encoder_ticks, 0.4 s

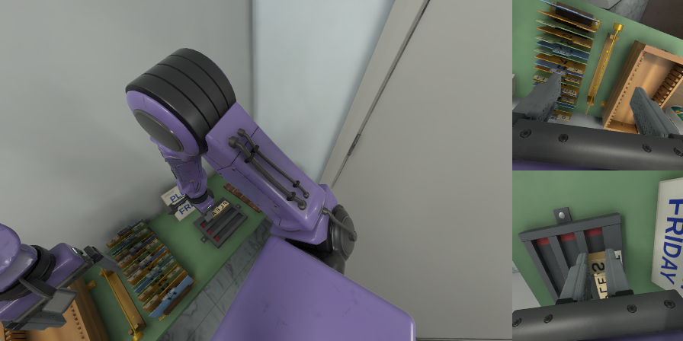R joints 144 -12 -6 120 38 -31 81, 428 -247 49, 0 0 -100, 99 -13 0, 23. L joints 152 12 41 110 -13 -69 71, 420 59 212, 0 0 -100, 0 100 0, 94. Torso joints 706. Base. Head -58 46. Camera 93 -68 633, 37 -59 -72, -85 -53 0
3685,1907,1985,3415,2481,1692,2971,23,3775,2182,2518,3304,1903,1266,2860,94,706,0,0,2048,1389,2571

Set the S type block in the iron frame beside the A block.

3638,1923,1984,3402,2477,1735,2946,13,3775,2182,2518,3304,1903,1266,2860,94,706,0,0,2048,1389,2571
